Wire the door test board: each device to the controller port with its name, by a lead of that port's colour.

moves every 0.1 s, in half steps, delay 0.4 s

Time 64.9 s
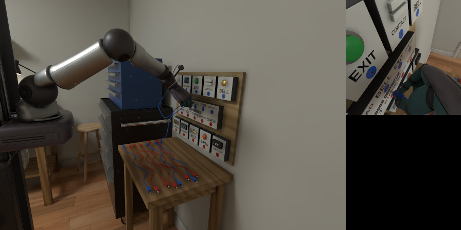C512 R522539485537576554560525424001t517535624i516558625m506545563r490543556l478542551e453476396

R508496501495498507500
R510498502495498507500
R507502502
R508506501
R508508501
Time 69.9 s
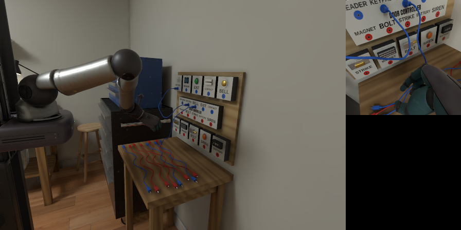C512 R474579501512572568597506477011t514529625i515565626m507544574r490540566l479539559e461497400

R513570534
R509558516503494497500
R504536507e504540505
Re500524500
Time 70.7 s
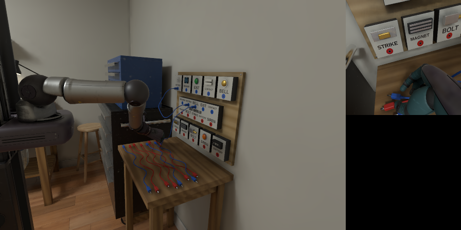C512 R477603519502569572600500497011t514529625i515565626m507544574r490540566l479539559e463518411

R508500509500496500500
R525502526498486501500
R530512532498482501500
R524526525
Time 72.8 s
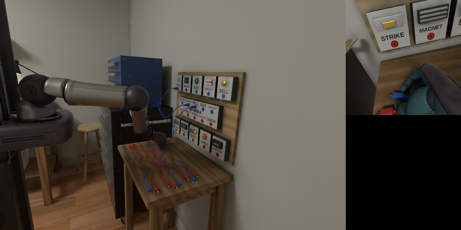C512 R481609524496570571600500505011t515529624i515565626m507544574r490540566l479539560e463522414

Rt499504500
Rt499505500i500496500
Rt500506500i501494500
Rt499505500
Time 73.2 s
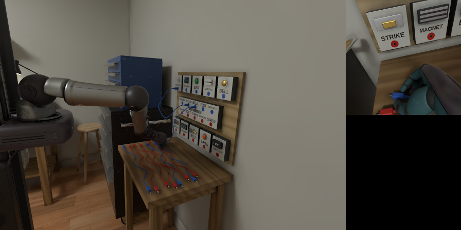C512 R481609524496570571600500505010t516529625i515564625m507544574r490540566l479539560e463522414

Rt499506500i501495500
Rt499504499
Rt499509497i501491497m500500499r500500499l500500499
R499500498t500513496i502487496m500500497r500500497l500500497
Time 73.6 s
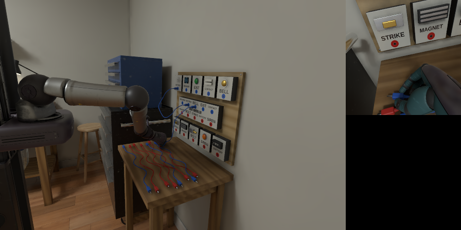C512 R480609524496570571600500506003t516533625i516559626m507544574r490540566l479539560e463522414

R500486494
R501466489500502500500m500500497r500500497e502478487
R506440474500508500500t499511497i501489497m500500497r500500497l501500497
R512422453500514503500t499508498i501492498m500500497
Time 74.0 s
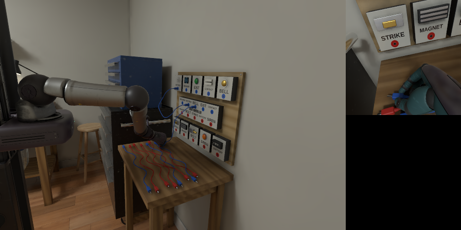C512 R481609524496570571600500506001t516535625i516557626m507544573r490540565l479539559e463522414

R520412428498522504500t499507498i501493498m500500497r500500497l500500498
R527410408498528507500t500508498r500501499l500501499
R532410396498532507500t500509498i501492498e488408431
R537410392498536507500t500510497i501491497e483410428
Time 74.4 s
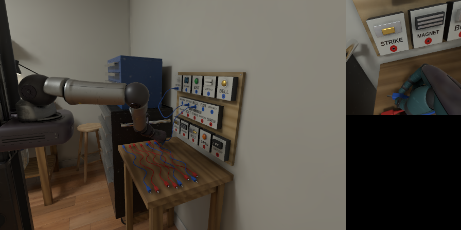C512 R481602521498570571600501502001t516535625i516557626m507544569r490540561l480539555e463516411

R540410392498536507500t500511497i501490497m500500499r499501499l500501499e477412427
R541408394498538507500t500512496i502488496m500500498r499501498e471410433
R545408396499538508500i502488496m500500497l500501498
R545408399499538508500t500513496i502487496r500501498
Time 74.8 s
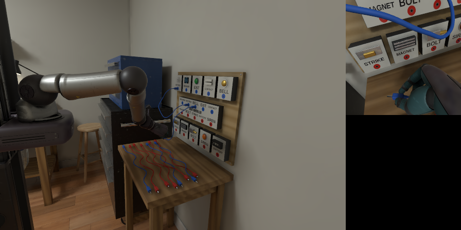C512 R487588505507571570599504485001t515535625i516558627m507544567r491541560l479540554e462501400

R546408400499538508500m500501498r500501498l500501498
R547406402499538508500t501513496e446412449
R549406403501538507500t501512497i502488496r500501499
R551406403501538507500t501511497i502489496m500500499
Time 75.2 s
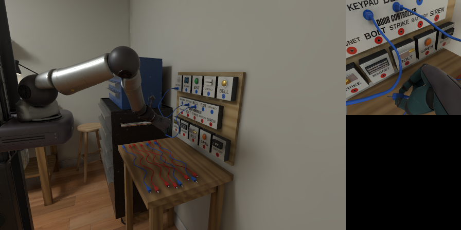C512 R494573489519572567593509465001t515535625i516557626m507544565r490542558l478541553e457486389

R551406406502538509500t500508498i501492497m500499500
R551404406502538509500i501493498m500499502r500499502l501499502e440434464
R554404406502538509500m500499503e443444467
R555404408504538507500m500500503r500499503l501499503e448454470
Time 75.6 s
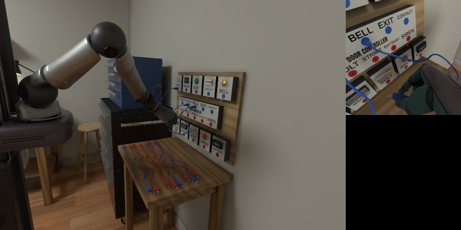C512 R503558472530573562583513446001t515535625i516557626m507545563r490543556l478542551e448472381

R561404411504538507500l500499502e455462478
R563404414504538507500e463470484
R570406419504540507500e475480492
R576408422505540506500m500500501r500500501e489488499
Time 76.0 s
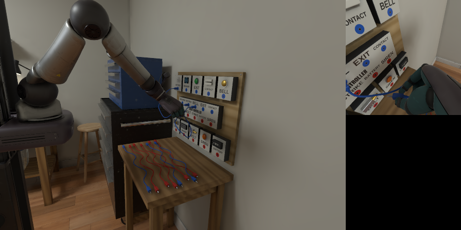C512 R512543457539573556569517430001t515535625i516558627m507544566r490542559l479541553e438462376

R583412437505538506500e506500510
R590422449504534505500
R592440469504528505500
R587460488503522503500
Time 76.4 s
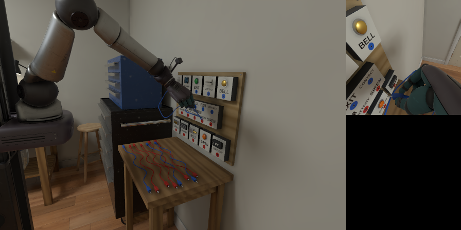C512 R524528443547574548551521417001t515535625i516558627m507544567r490541560l478540555e433458374

R575476504
R557490512
R536496511
hold
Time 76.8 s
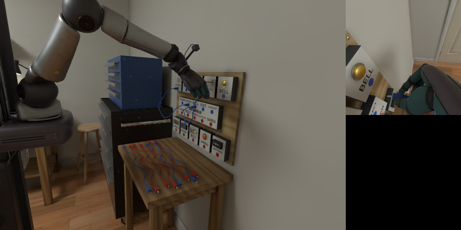C512 R539517437553574542536525410001t515535625i516558627m507544568r490541561l478540555e438461378

R505500503
R501500502502502499500
hold
hold
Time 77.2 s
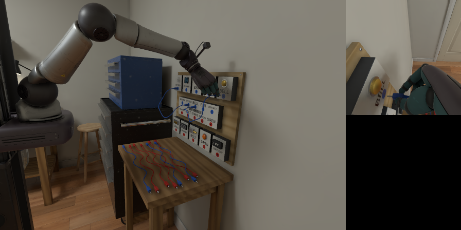C512 R547516438553574540533525409001t515535625i516558627m507544568r490541561l478540555e443464383

R497498500
R497496500500502500500
R497496500500510497500
R499496498502514496500
